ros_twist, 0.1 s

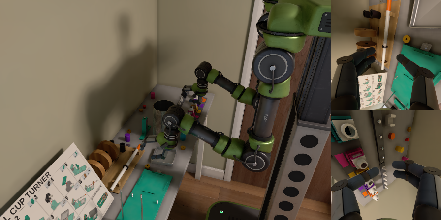R 460 -311 929, 64 -19 -75, 77 2 64, 26, tips 0 -22 130, 12 21 131, -12 23 131. L 507 202 929, 71 0 -71, -71 0 -71, 47, tips 0 33 145, 12 -31 147, -12 -31 147. Base. Camera 157 1104 1751, 25 -81 -53, -95 -30 2

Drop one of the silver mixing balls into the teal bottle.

right_twist: {linear: {x: 0.041, y: 0.062, z: -0.045}, angular: {x: 0.81, y: 0.00, z: -1.29}}
right_gripper: {position: 0.020}
right_thumb: {thumb_x: 0.000, thumb_y: 0.019, thumb_z: -0.004}
right_index: {index_x: 0.000, index_y: 0.000, index_z: 0.000}
right_middle: {middle_x: 0.000, middle_y: 0.000, middle_z: 0.000}
left_twist: {linear: {x: 0.000, y: 0.000, z: 0.000}, angular: {x: 0.00, y: 0.00, z: 0.00}}
left_gripper: {position: 0.047}
left_thumb: {thumb_x: 0.000, thumb_y: 0.000, thumb_z: 0.000}
left_index: {index_x: 0.000, index_y: 0.000, index_z: 0.000}
left_middle: {middle_x: 0.000, middle_y: 0.000, middle_z: 0.000}
cmd_vel: {linear: {x: 0.000, y: 0.000}, angular: {z: 0.00}}
